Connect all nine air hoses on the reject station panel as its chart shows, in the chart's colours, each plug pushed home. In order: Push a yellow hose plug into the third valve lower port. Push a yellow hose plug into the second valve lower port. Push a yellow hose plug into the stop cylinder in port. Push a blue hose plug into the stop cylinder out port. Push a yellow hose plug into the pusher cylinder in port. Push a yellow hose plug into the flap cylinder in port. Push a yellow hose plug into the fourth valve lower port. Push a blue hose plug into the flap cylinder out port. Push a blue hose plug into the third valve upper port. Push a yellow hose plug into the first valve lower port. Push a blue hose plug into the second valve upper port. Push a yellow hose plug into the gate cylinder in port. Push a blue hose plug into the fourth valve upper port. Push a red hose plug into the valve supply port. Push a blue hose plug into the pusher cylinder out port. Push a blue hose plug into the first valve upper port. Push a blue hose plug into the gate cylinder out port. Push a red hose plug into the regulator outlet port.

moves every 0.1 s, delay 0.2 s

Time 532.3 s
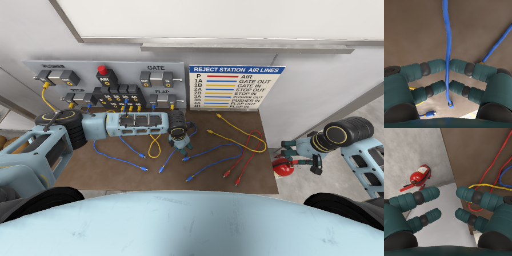C562 R599638290500600500405500531019t519482609i519518609m481518609r481482609e615587215 L489665311499600499572500431002t519508609i519490608m481490609r481509609e420588292 E501562

L499501500
hold
hold
hold
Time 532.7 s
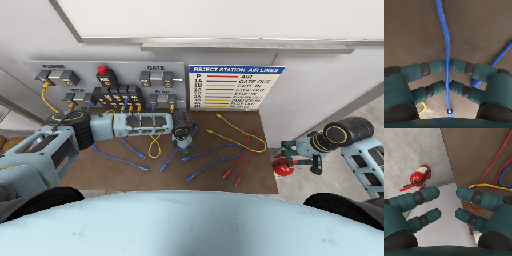C562 R599639290500600500405500531019t519482609i519518609m481518609r481482609e615587215 L491668312499600500572500431002t519508609i519490608m481490609r481509609e421588292 E501562

L499499500500500499500
hold
Lt500503505i500497505m500497505r500503505
L499500499t500519516i500483516m500483516r500518516
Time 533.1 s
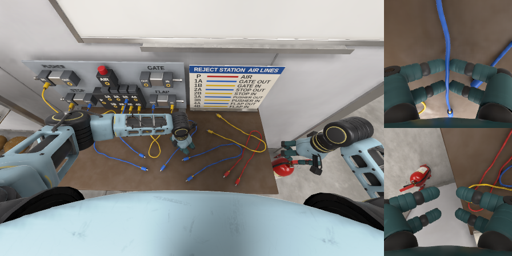C562 R599639290500600500405500531019t519482609i519518609m481518609r481482609e615587215 L490668312500600500572500431002t519508609i519490608m481490609r481509609e421588292 E501562

Lt500534521i500467521m500467521r500534521
Lt500534516i500466517
Li500475509m500475509r500525509
Lt500510502
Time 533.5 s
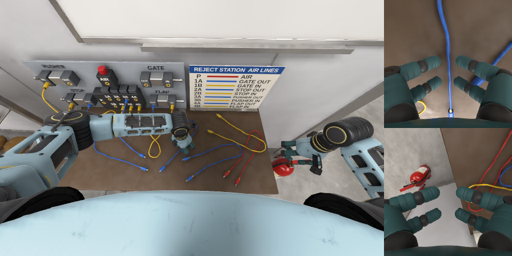C562 R599639290500600500405500531019t519482609i519518609m481518609r481482609e615587215 L490668312500600500572500431057t519538629i519465628m481466628r481534628e421588292 E501562

Lr500507501
hold
Lm500498500
Lm500498500
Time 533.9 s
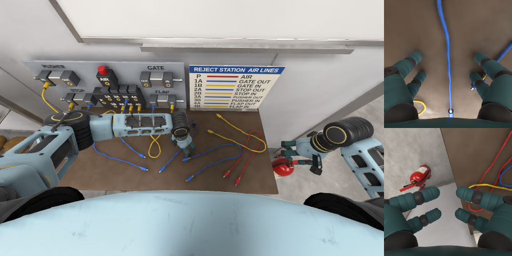C562 R599639290500600500405500531019t519482609i519518609m481518609r481482609e615587215 L490668312500600500572500431079t518548631i519452631m481453631r481547631e421588292 E501562

L499494499r500501500
L499485499
L499473499
L499465499m500500499
